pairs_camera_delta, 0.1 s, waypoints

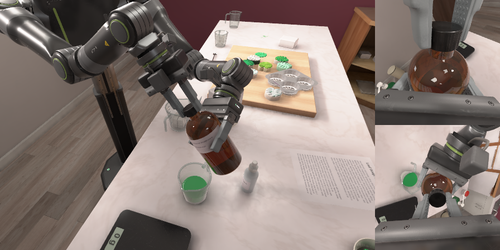R 5 -38 476, 54 75 38, 79 -30 -54, 34. L 41 45 507, -44 88 -20, -52 -7 85, 85. Camera 613, -3 -74 -67

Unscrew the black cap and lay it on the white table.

R: position x=-2 y=-1 z=+1 rotation rx=-14.1 ry=-20.3 rz=-9.8 grip=-9 | L: position x=+1 y=-1 z=-1 rotation rx=+0.0 ry=-0.1 rz=-0.4 grip=-10
